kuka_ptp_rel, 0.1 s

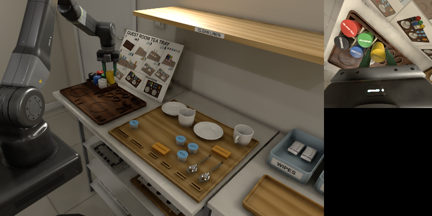R joints -31 50 70 0 60 -8, 595 246 955, -1 0 -100, 63 -77 -1, 41. Torso joints 508. Base. Camera -119 -700 1459, 66 54 -52, 65 -76 4

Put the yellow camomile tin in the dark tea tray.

PTP_REL {A1 0.00, A2 0.66, A3 0.34, A4 0.07, A5 -1.17, A6 -0.28}
GRIP(31.5)
